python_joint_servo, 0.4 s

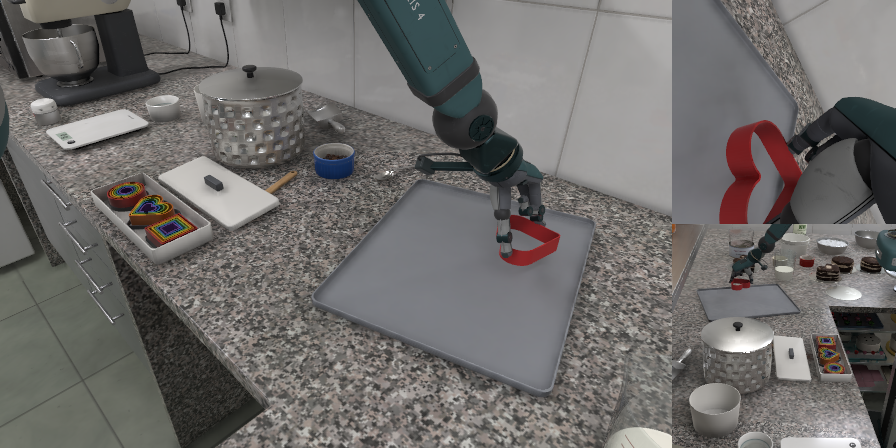R joints 13 76 70 -7 -32, 734 -165 78, 7 -34 -94, 98 20 0, 60, tips 15 -5 125, 15 96 127, 7 45 64. Torso joints 903. Base. Camera 190 -519 498, 43 71 -56, 84 -53 -3
arm.servo_j([0.233, 1.328, 1.221, -0.129, -0.552])
arm.gripper.move(0.060)
arm.move_thumb(0.015, -0.005, 0.125)
arm.move_index(0.015, 0.096, 0.127)
arm.move_middle(0.007, 0.045, 0.064)
torso.move(0.903)
base.move(0.000, 0.000, 0.000)

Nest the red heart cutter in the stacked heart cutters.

arm.servo_j([0.233, 1.330, 1.217, -0.127, -0.552])
arm.gripper.move(0.045)
arm.move_thumb(0.015, 0.002, 0.126)
arm.move_index(0.015, 0.095, 0.126)
base.move(-0.057, 0.000, 0.000)
